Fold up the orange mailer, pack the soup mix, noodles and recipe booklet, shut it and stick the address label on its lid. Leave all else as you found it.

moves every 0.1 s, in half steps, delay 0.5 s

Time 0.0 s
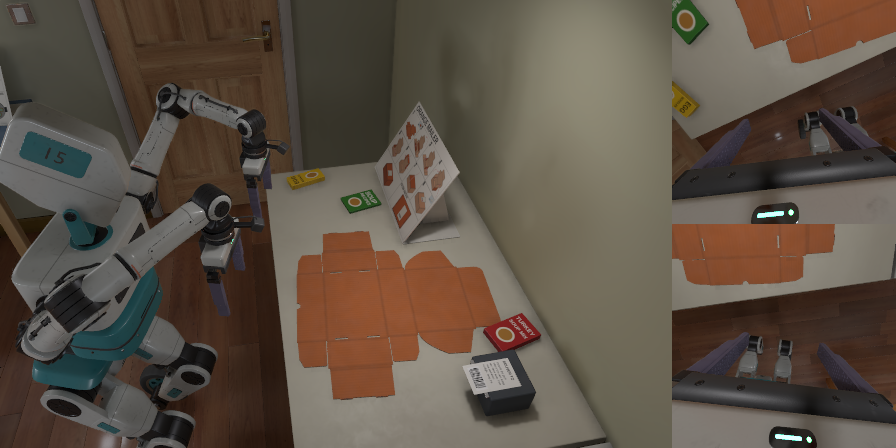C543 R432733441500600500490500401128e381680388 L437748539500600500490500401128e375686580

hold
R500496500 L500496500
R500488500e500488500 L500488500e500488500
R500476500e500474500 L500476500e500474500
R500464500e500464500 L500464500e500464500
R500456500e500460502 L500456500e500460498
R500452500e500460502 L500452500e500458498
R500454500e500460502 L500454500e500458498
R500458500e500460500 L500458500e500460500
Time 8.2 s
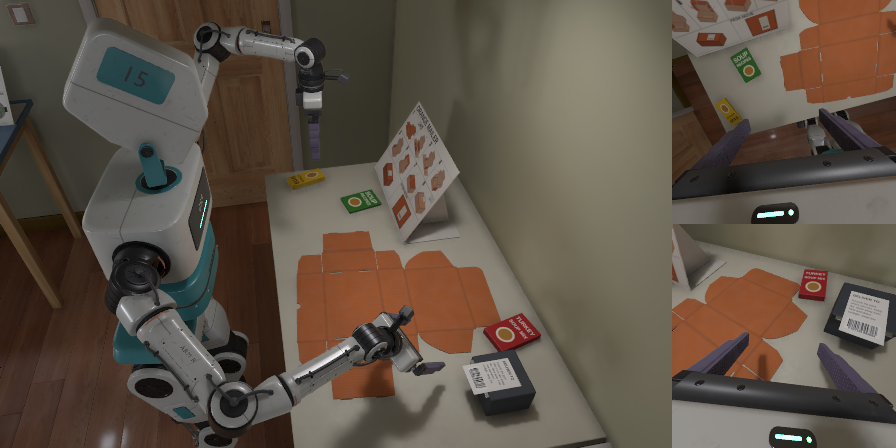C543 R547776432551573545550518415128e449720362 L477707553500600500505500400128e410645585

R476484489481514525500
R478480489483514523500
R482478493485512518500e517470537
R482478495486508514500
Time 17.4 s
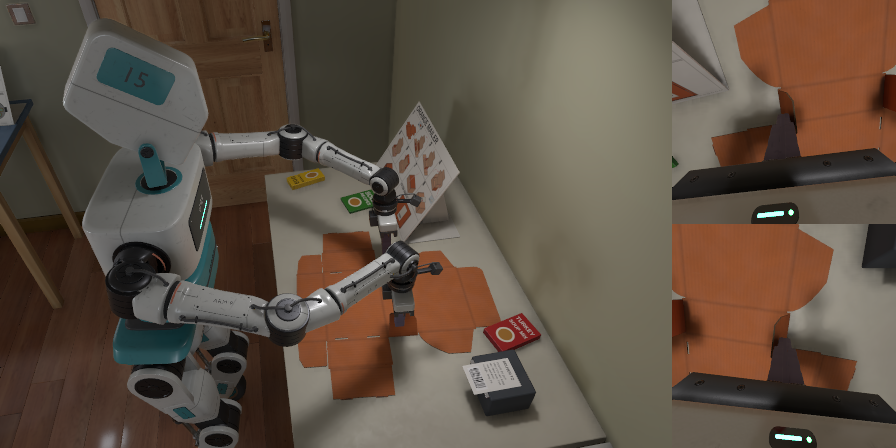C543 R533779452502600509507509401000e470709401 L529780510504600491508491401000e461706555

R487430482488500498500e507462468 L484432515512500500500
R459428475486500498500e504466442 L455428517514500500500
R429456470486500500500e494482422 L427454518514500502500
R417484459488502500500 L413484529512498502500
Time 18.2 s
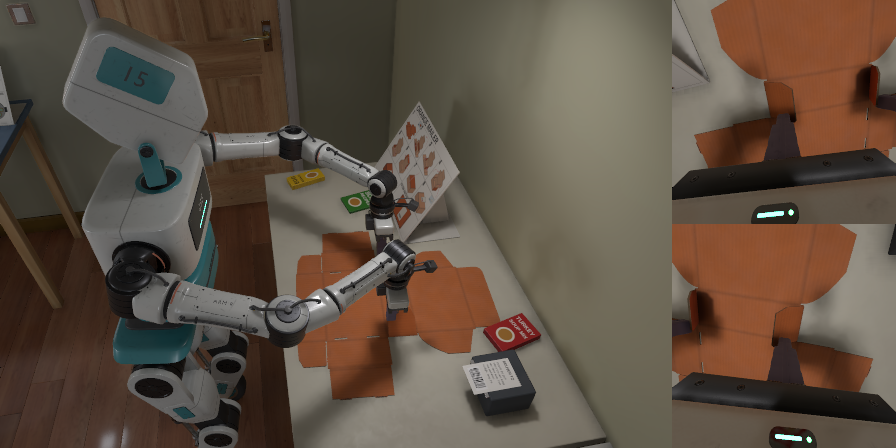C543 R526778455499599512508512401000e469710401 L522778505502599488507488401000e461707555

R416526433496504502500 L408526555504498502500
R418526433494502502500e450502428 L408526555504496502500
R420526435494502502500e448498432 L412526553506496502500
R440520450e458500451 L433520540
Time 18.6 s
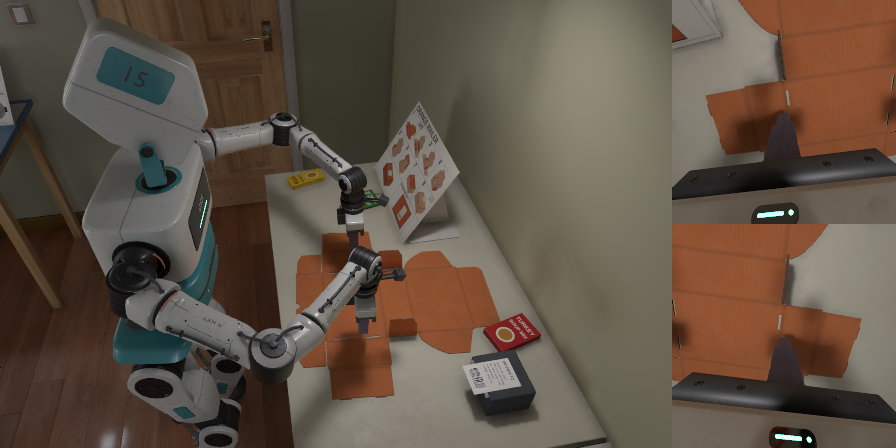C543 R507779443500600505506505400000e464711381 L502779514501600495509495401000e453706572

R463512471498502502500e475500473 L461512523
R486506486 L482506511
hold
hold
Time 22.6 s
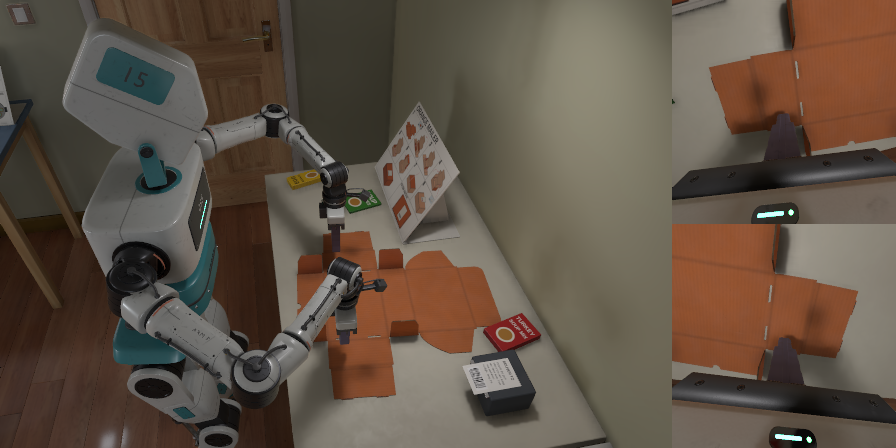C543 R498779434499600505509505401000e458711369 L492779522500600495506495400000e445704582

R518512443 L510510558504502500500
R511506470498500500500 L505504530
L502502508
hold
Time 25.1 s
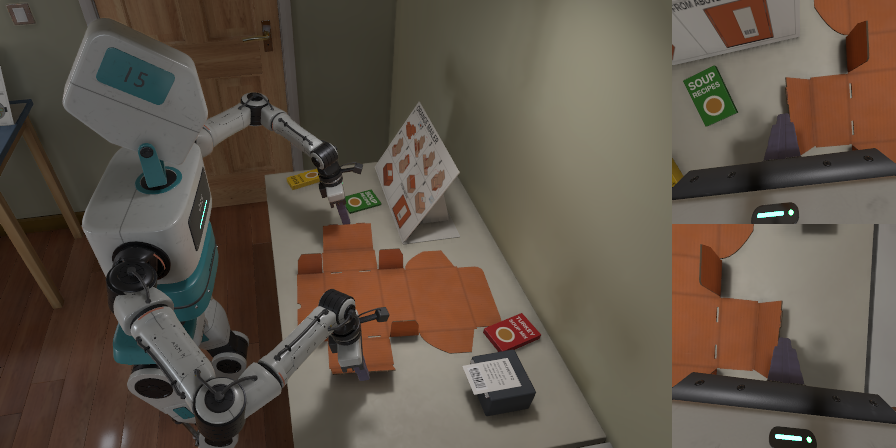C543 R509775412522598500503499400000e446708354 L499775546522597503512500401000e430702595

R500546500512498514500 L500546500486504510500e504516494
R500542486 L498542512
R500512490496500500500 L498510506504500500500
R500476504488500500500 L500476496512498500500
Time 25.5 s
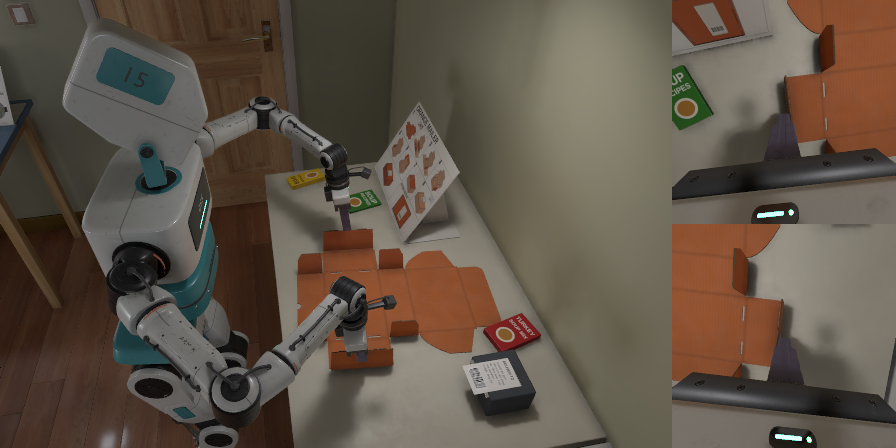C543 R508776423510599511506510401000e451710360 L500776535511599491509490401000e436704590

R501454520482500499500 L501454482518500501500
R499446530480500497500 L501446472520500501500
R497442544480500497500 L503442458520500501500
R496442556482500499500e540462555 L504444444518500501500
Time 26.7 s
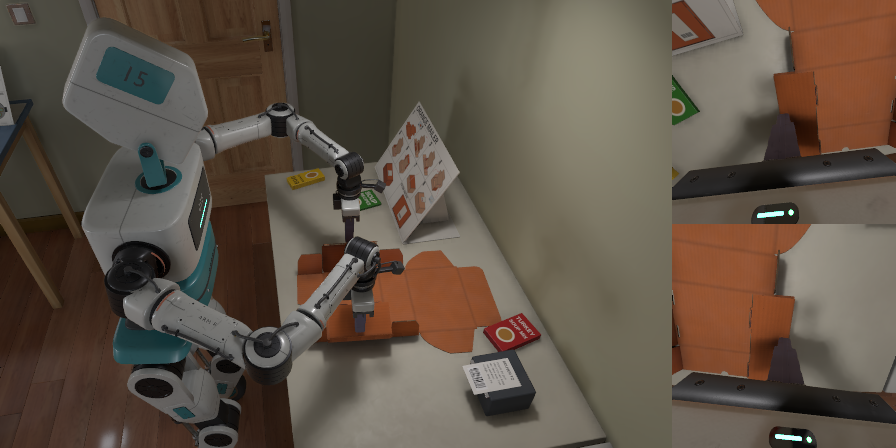C543 R507767441499600500507500400000e464705379 L501767517500600500507500400000e452699573

R500498498500496500540 L500498502498504500540
R502478494500482498540 L500480508500518500540
R502456488502468498540 L498458512500530500540
R500448486504464500540 L498446514500536500540
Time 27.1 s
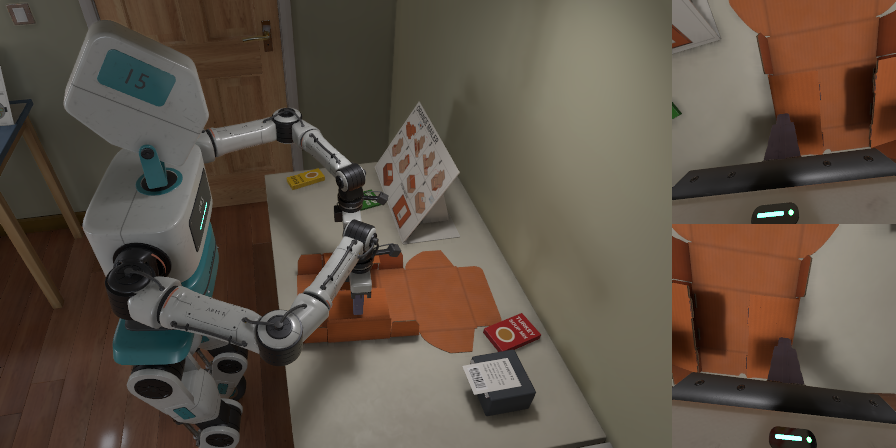C543 R506768452499600500507500400000e468706388 L502768505500600500508500400000e457699565

R500448486504462500540 L498448514500538500540
R498456488502462500540 L494454514500540500540
R492466494502462500540 L490460512500540500540
R478486507502462500540 L478478507500538500528
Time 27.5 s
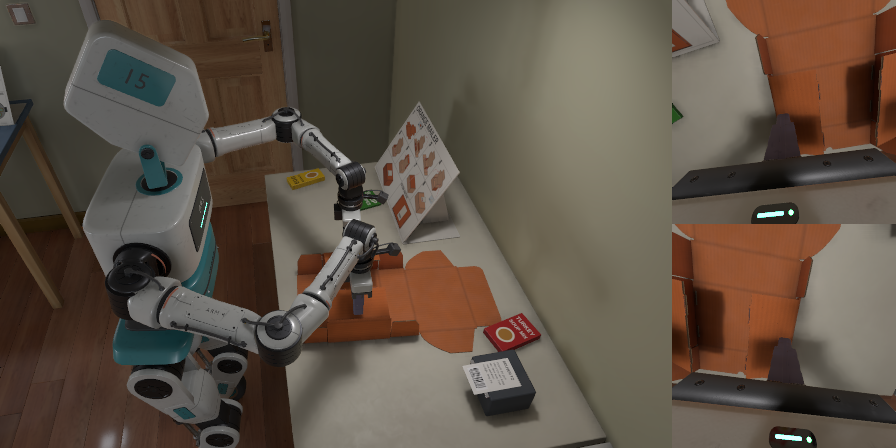C543 R506766451500600500513500401000e467705387 L502766506500600500502500400000e457698566

R467508519502462500535 L468494501500536500500
R459522529502462498500 L462502497500538500500e490496514
R455528531500462498500e500510502 L458506497500538500500
R453530532500462500500 L456508497500538500500
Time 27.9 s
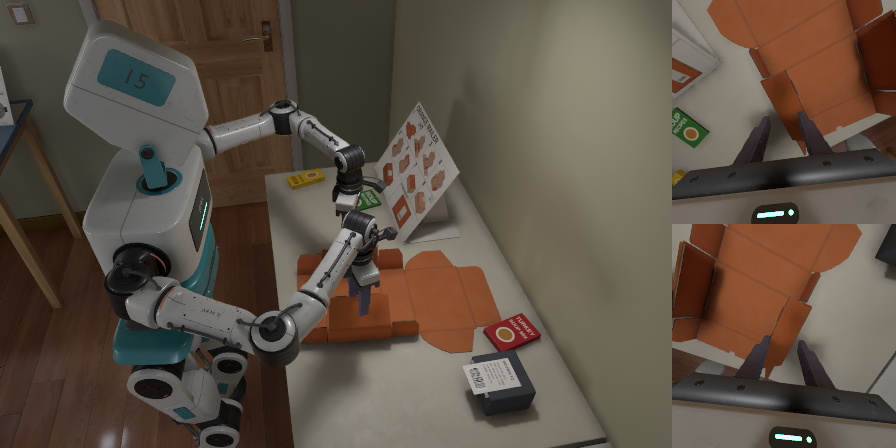C543 R506755448500600503541502409062e467700384 L501755509500600500473500404062e455693569

R453528532502462500500 L456510497500538502500
R455532531502462500500 L458512497500538502500
R459536531502462500500 L458514497500538500500
R463542533502462500500 L462520497500538500500
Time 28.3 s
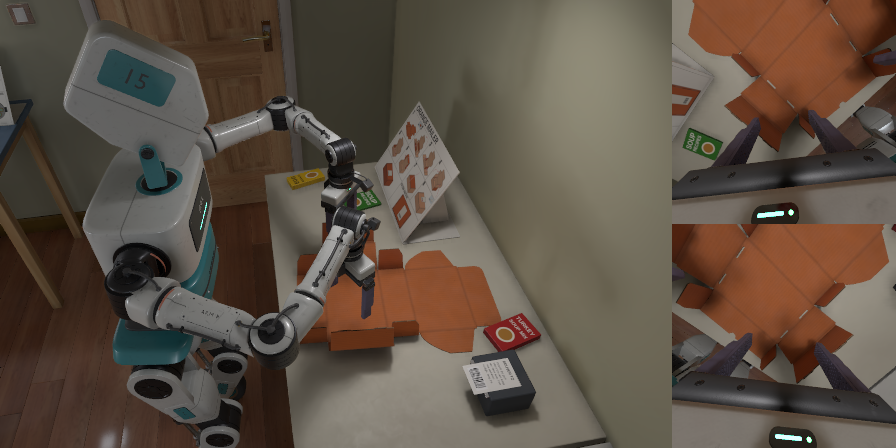C543 R499755452500600504566503425116e466701383 L495752510501600500445500416090e453692572

R467548531502464500500 L466526497500536500500
R473556531502464500500 L470532499500536500500
R479560531502462502500 L472536499500538502500
R479564531502462502500 L474540499500538502500
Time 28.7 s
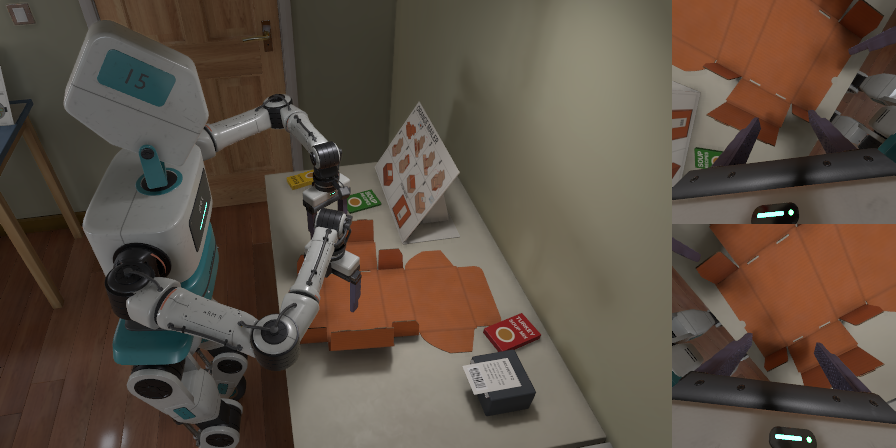C543 R489762459499600505585503448116e467704385 L485754509500600499423500436090e450693576

R479564531504464502500 L476540499500536500500
R485554524502470502500e499522520 L478534499500530500500
R489538518502478500500e501510516 L484524499500524500500
R494520512502488500500 L492514500
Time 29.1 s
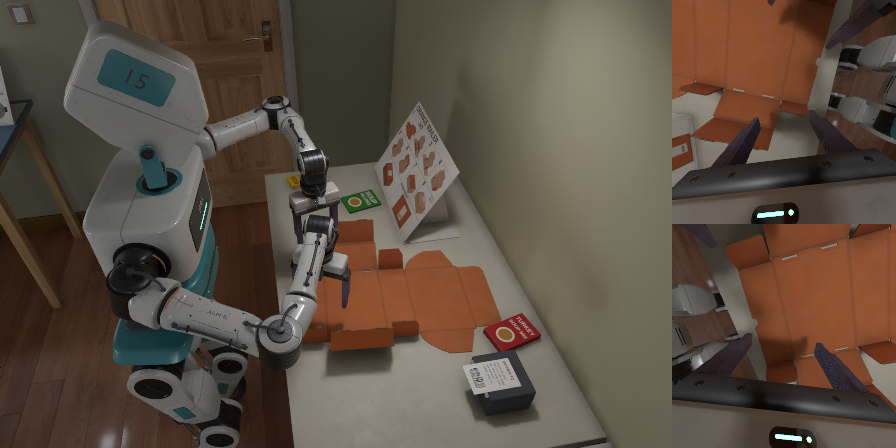C543 R482773466498600506597503475116e467710389 L477760509501600499408501461090e448696579

hold
R500500500 L500500500500500500500
hold
R500500498 L500506498
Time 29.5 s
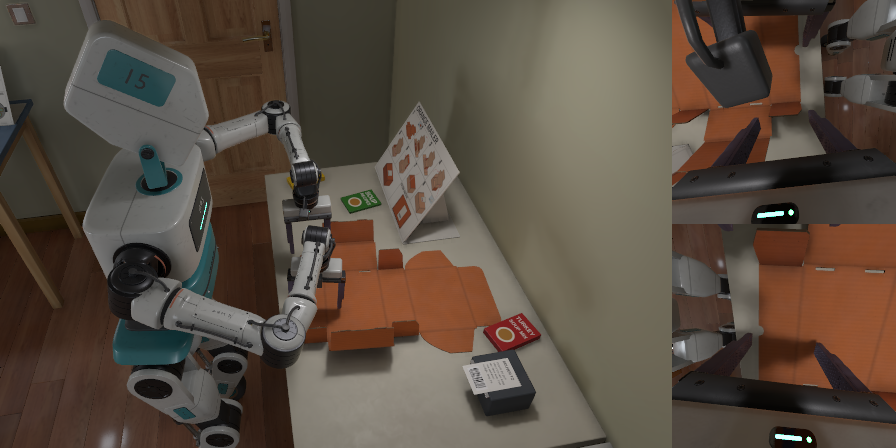C543 R477786472494600506600506502116e467717394 L472768509500600500401500487090e447701580

R500506494 L502546494e504514494
R498512492500498500500 L504580492
R496522490 L516560495
R492530492 L530516501
R492530492 L536482501
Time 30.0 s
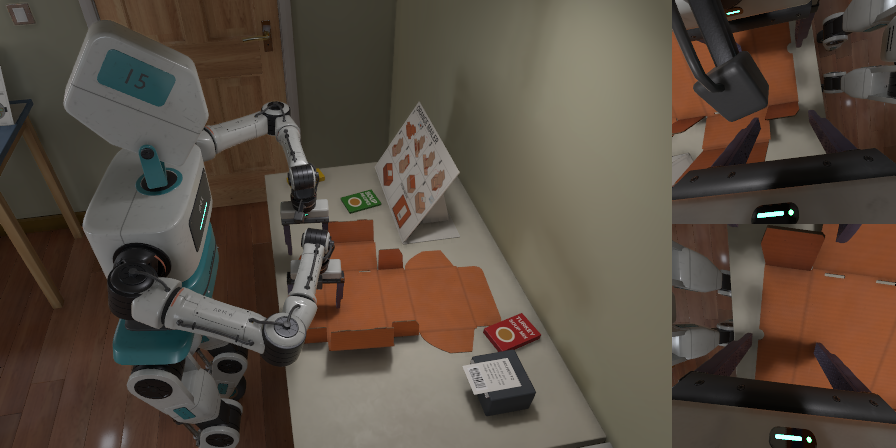C543 R477789474494600507600506508116e467718396 L471770509500600500400500493090e447701580

L544462499
L556458498
L564462500
L572472502
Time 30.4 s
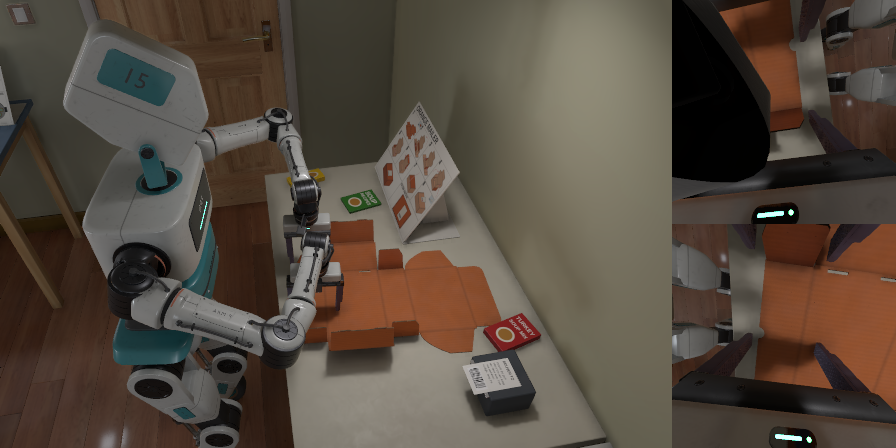C543 R476790473495600507600505508116e466718394 L472781507500600500400500493090e448706578

L580482501
L582498501
L582514501
L574526502e517502469
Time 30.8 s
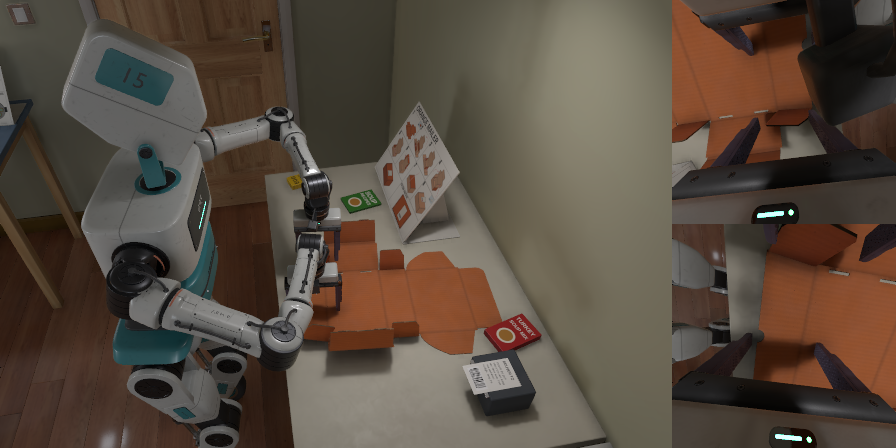C543 R477791473499600508600500508116e466719393 L480775507498600500400498493091e450703576

L560532500
L536526499
L514518500
hold
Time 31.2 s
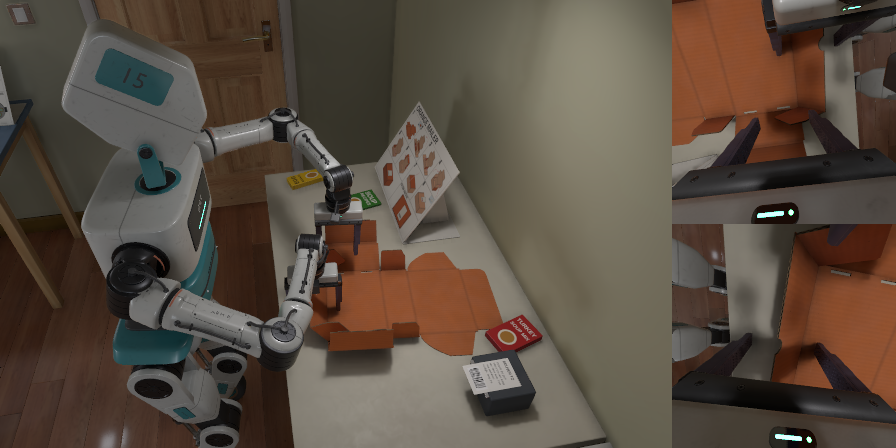C543 R477791473500600508600500509116e466719393 L495770507498600499400498493090e454701570

hold
R496496500498504514500
R508474506498506514500 L512516500500498492500
R546474509
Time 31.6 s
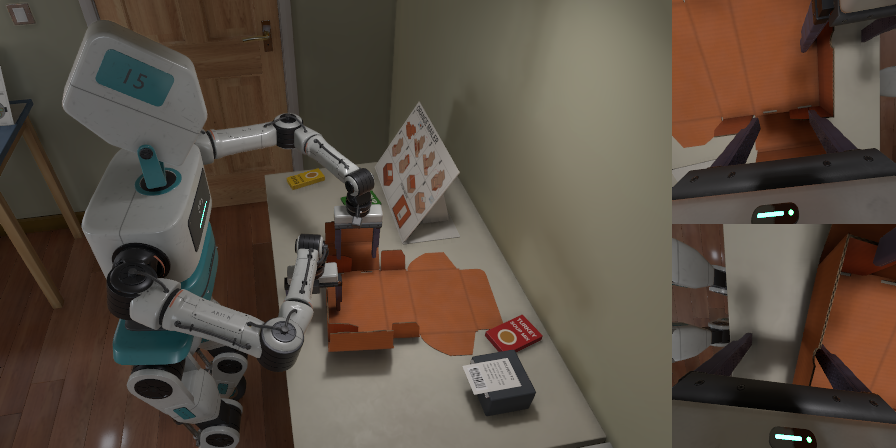C543 R477791473500600507600499509116e466719393 L506773507497600500400497493091e458702563

R578490508
R590502507
R586504507
R556510504
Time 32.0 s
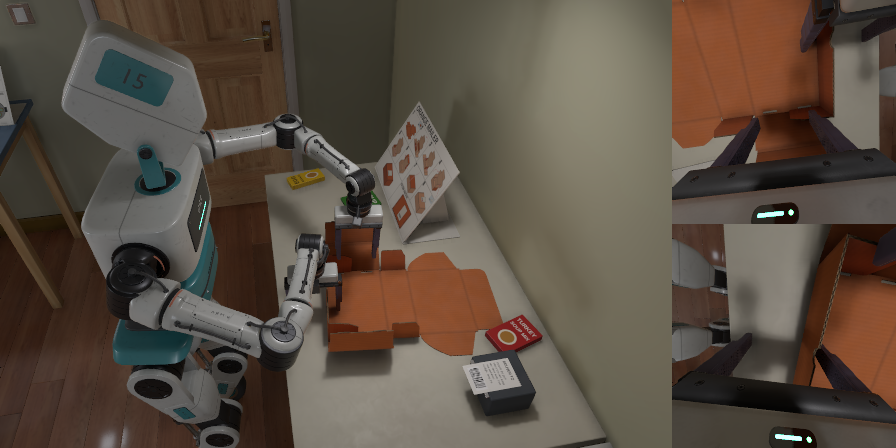C543 R476791472498600507600502508116e466719394 L506773507497600500400497493091e458702563

R522520501
R504530496
R496534494 L506512500
R496530494 L506492500
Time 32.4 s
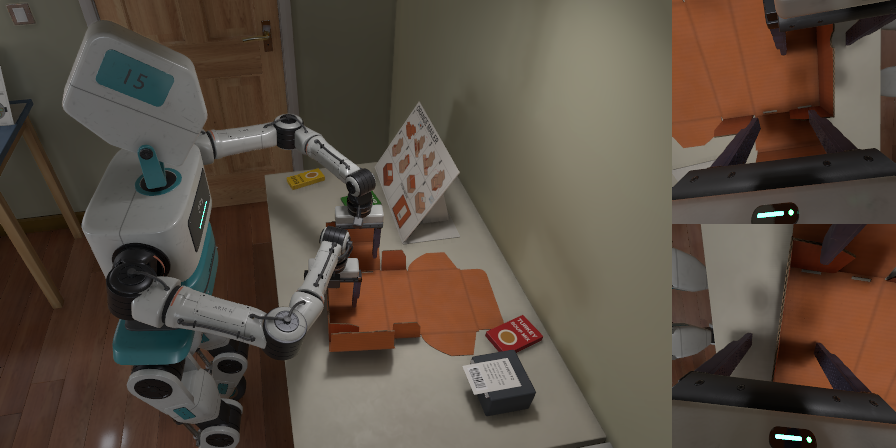C543 R490788474494600507600506506116e468716399 L507773507497600500400497493091e458702563

R496528494498500504500 L514472502
L552472508
L586490513500502498500
L601502515
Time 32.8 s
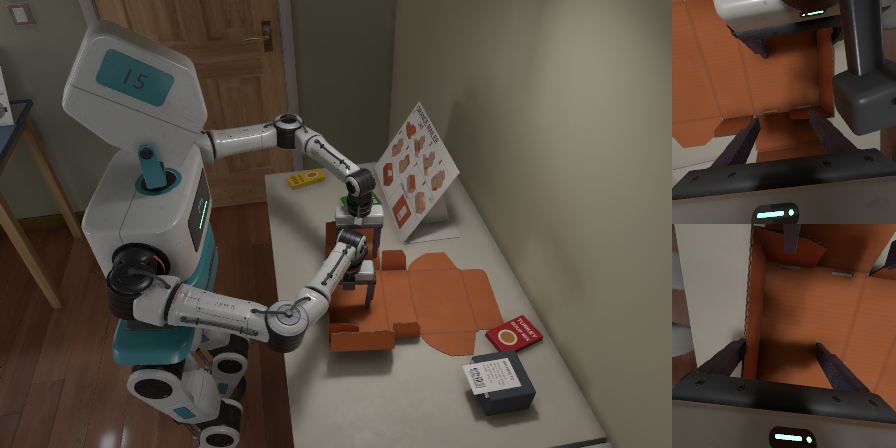C543 R497790475494600507600505506115e468717403 L507773507497600500400497493091e458702563

L599504515500502500500
L574504512500502498500
L546504507
L526504503
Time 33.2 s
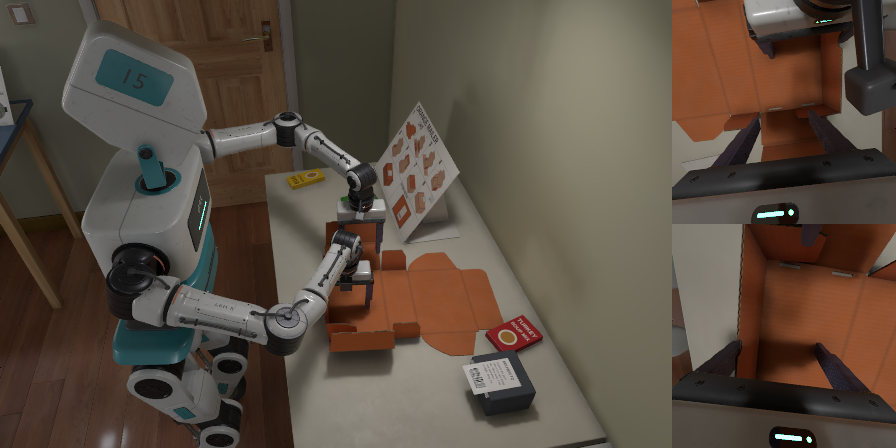C543 R497791475498600507600501506116e468718402 L509769508500600500400500493090e459700561

hold
hold
hold
hold
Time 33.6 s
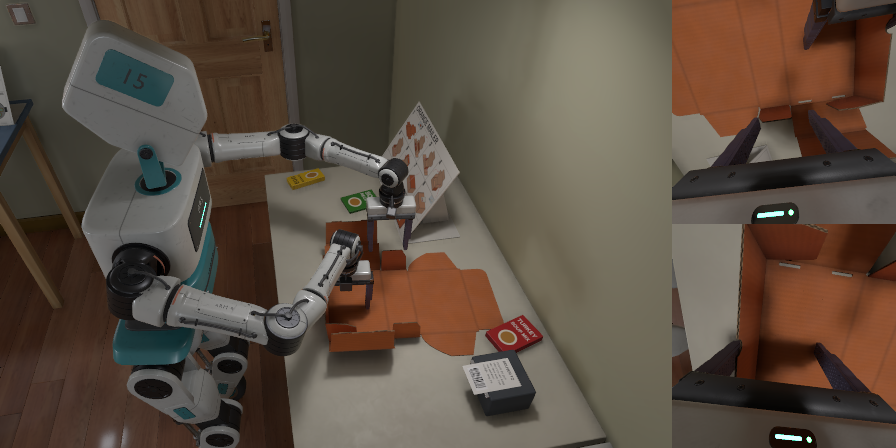C543 R497791475499600507600501506116e468718401 L530769511499600500400499494090e464700545

hold
L504504502
L506506502
L506506500
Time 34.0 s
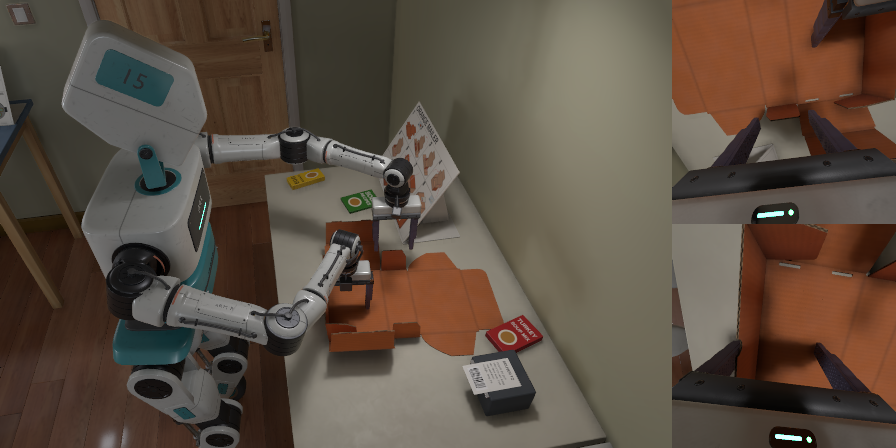C543 R497791475499600507600501506116e468718401 L533769511501600500400501494090e465700542

hold
hold
L502528500
L502552500
L502560500
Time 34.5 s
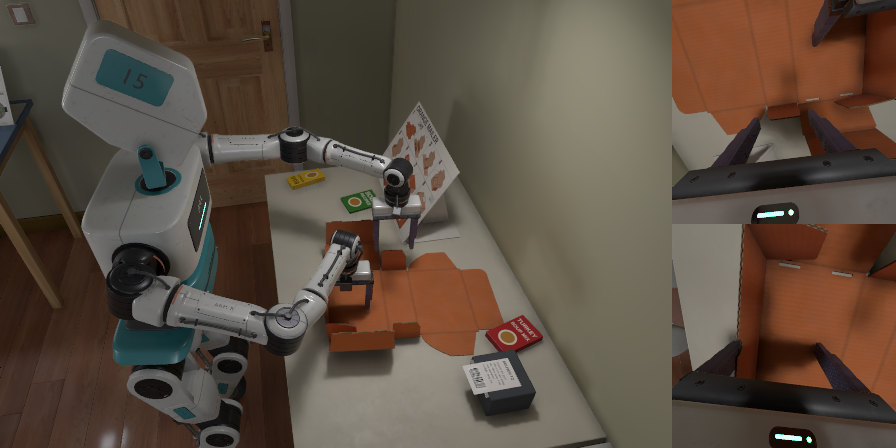C543 R497791475499600507600501506116e468718401 L533769512501600500400501494090e465700542

L500554500
L488534498e497510518
L474510497e495496540
L466482497500500504500
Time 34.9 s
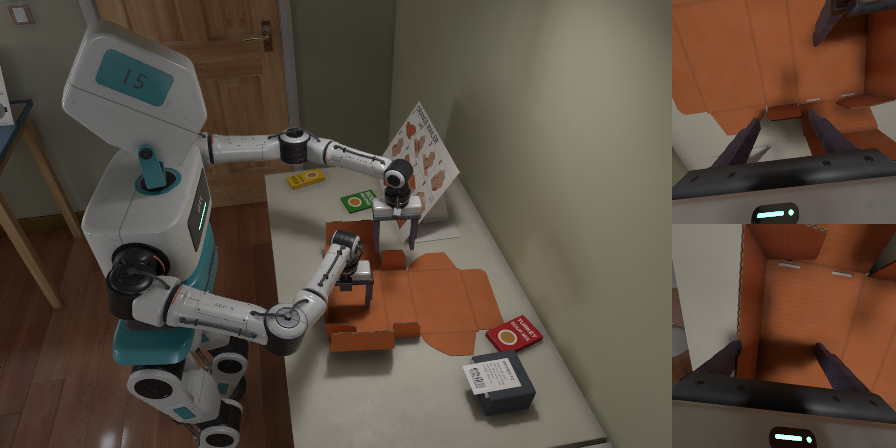C543 R497791475499600507600501506116e468718401 L533771512501600500400501494090e465702542

L454468493498502510500
L446464492498502514500
L442470492501504516500
L436480492501504516500
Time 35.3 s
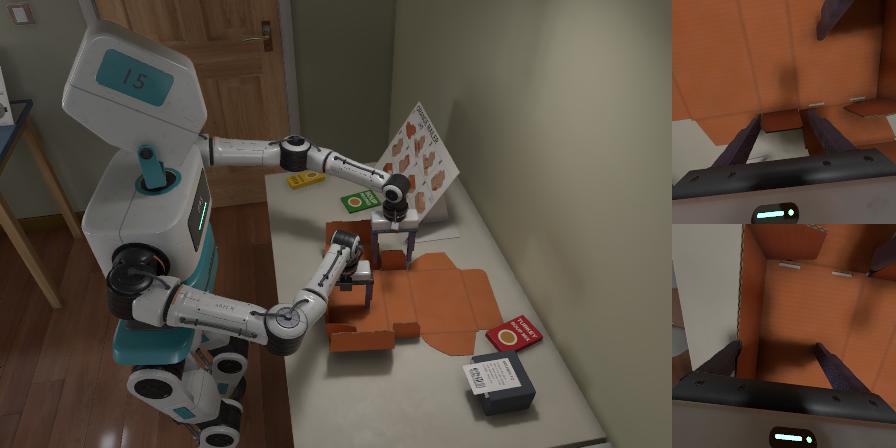C543 R497791475499600507600501506116e468718401 L532782511501600500400501494090e464707542

L430490490499502516500
L428504490499502518500e491502524
L428518492499504518500e491508522
L434528492500504514500e491514520
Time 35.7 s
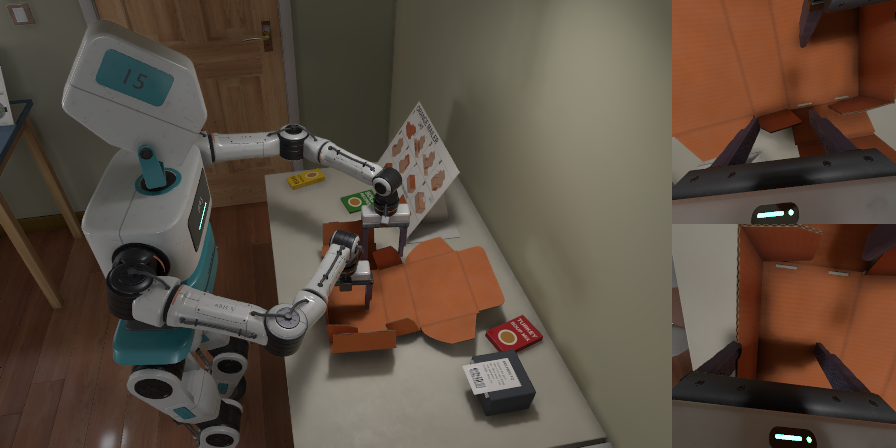C543 R497791474499600507600501506115e468718401 L524774510499600499400499495091e462703551

L444534496500504510500e489516522
L464536497500502498500
L484536499500502490500
L492530502498502496500
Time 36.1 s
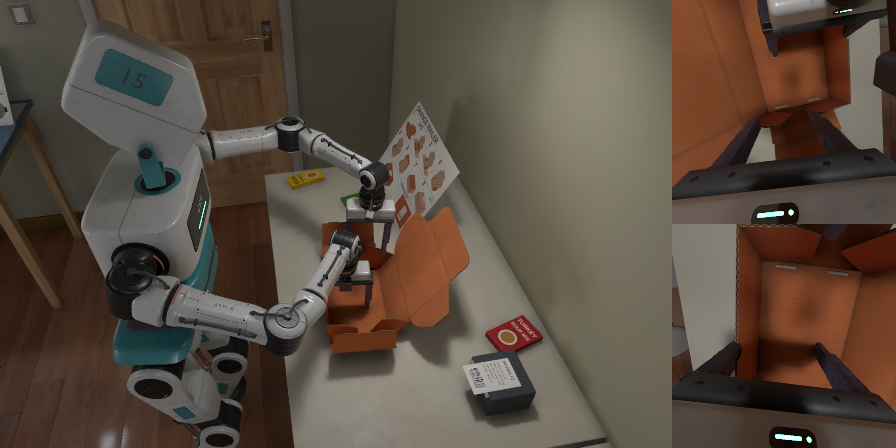C543 R497791474499600507600501506115e468718401 L511769508493600500400493497090e460701558

L492528502
hold
hold
hold
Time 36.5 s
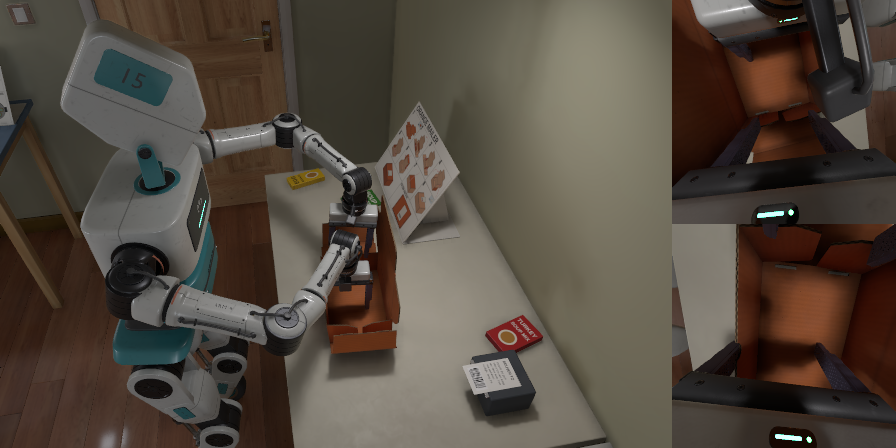C543 R497791474499600507600501506116e468718401 L500772507494600500400494498090e457702565

L500534502502500498497
R498522496 L504538504502500492500
R494510494 L504538504
R492490494498500508500
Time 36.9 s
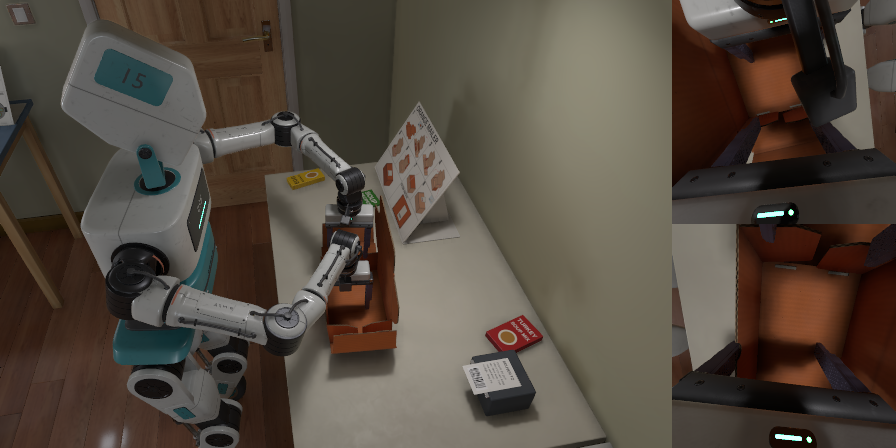C543 R497791474499600507600501506116e468718401 L500772507497600499400497499089e456702567

R496452488498500498500e505468480
R506414486499500484500
R513406478497500478500
R517410471497500478500
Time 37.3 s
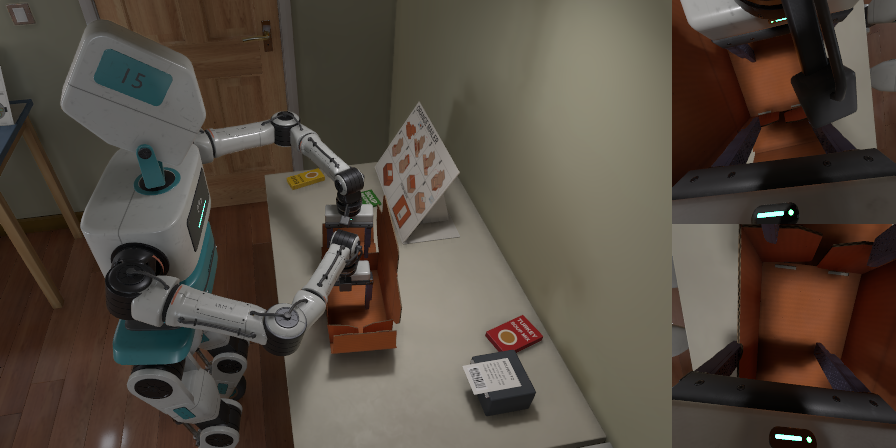C543 R497791474499600507600501506115e468718402 L501772507500600500400500499089e456702567

R523424455499498478500
R530436437499498478500
R536446425497498480500
R539448421497498480500e474470429
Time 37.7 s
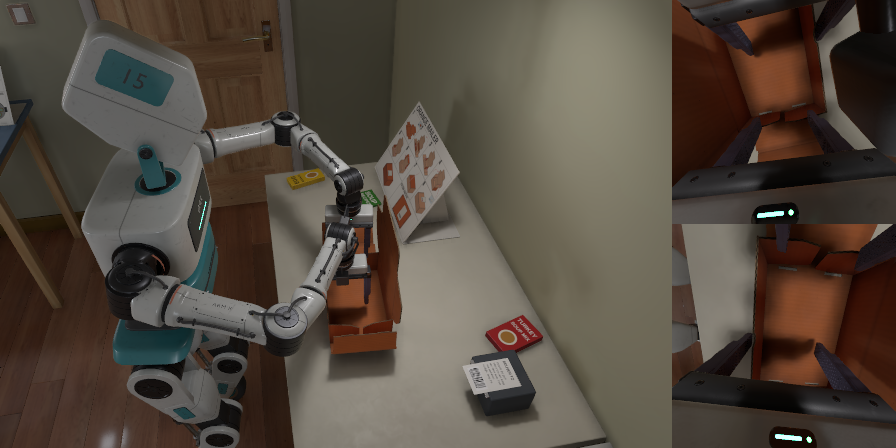C543 R496781472504600506600496506116e469712397 L501772507500600500400500499086e456702567

R537450421499500480500e468470427
R537452419499500480500
R535458417497500482500
R531468415498500486500
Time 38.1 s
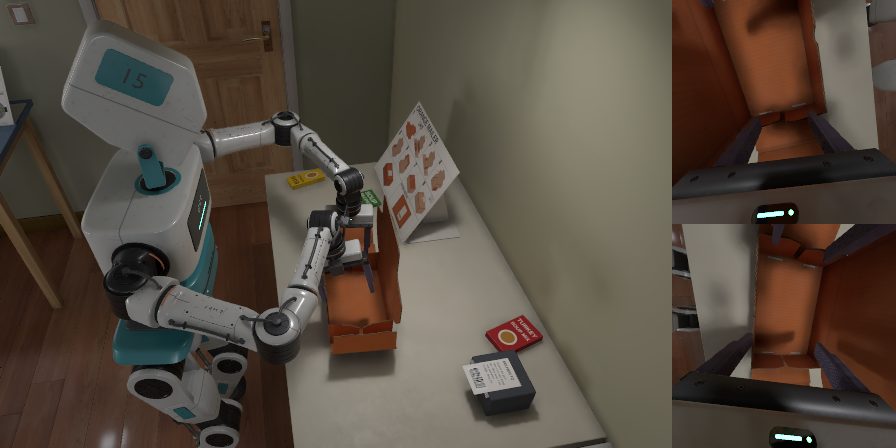C543 R501763462522597506597477507116e467703386 L501772507500600500400500499086e456702567

R525488411498500492500
R519506411500500496500
R512512434
R507510460
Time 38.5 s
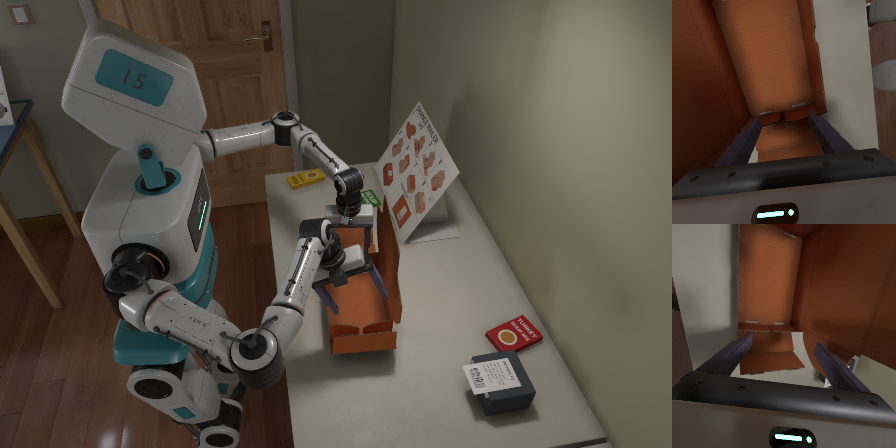C543 R508751444538592506592462508116e460697369 L501772507500600500400500499086e456702567

R505508484
hold
hold
hold
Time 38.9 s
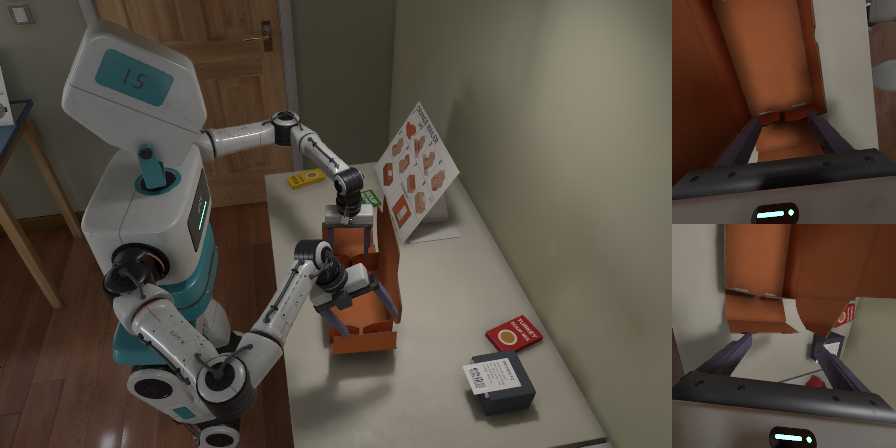C543 R513747424545589505589455509116e449697355 L501772507500600500400500499086e456702567

hold
hold
R506504502
hold
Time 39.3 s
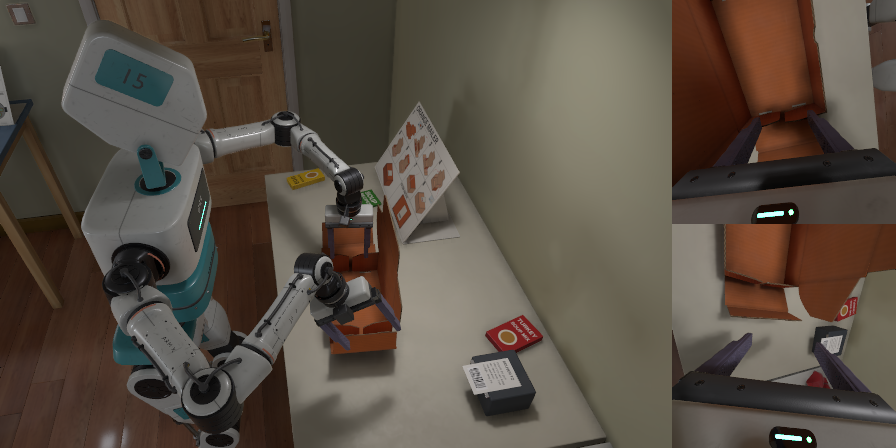C543 R514748419545589505589455509116e445697352 L501772507500600500400500499086e456702567

hold
R504504502
hold
R504508502498500500481
R504536500
R506568500e496518496
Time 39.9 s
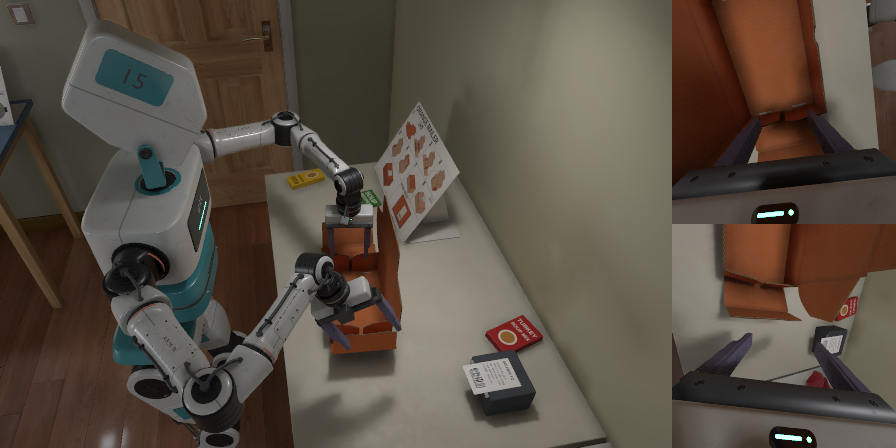C543 R514748419545589505589455509116e445697352 L501772507500600500400500499085e456702567

R506578504
R504572512
R499554536
R498532556502504500500
R498506556500508500500
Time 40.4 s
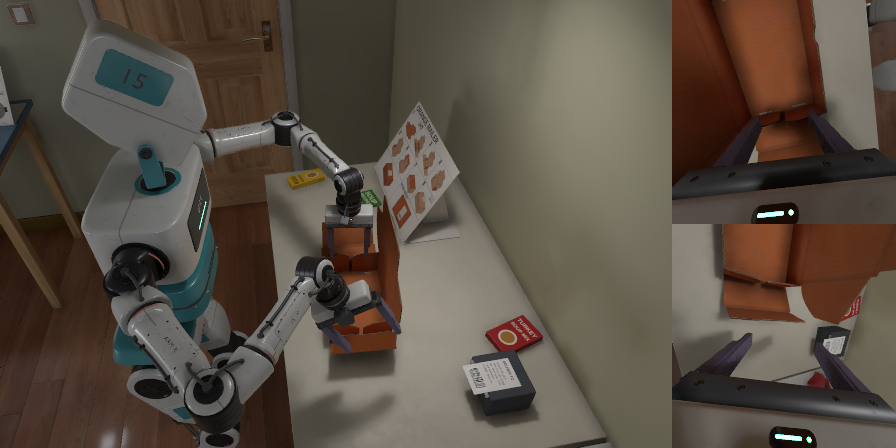C543 R514753419545589504589455509116e446699352 L501772507500600500400500499085e456702567

R498486548500512502500
R500480548500516500500
R498484552500518500500
R498488554502518500500
